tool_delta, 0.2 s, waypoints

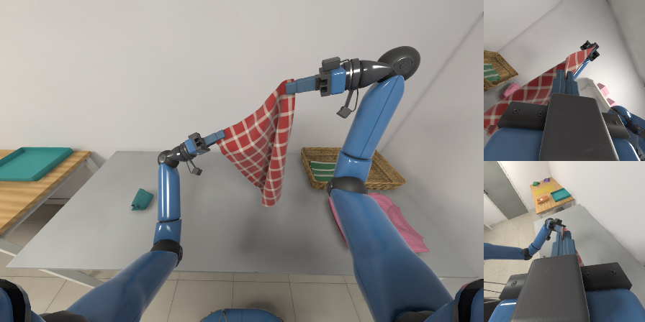R 133 147 465, -92 28 27, 29 4 96, 2. L -72 319 493, 91 -38 19, -13 -68 -72, 6. Base. Head 0 42. Camera 1601, 0 67 74, 100 0 0

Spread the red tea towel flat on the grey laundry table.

R481517505499499505498 L522498493514490517495 B500500500 E500501
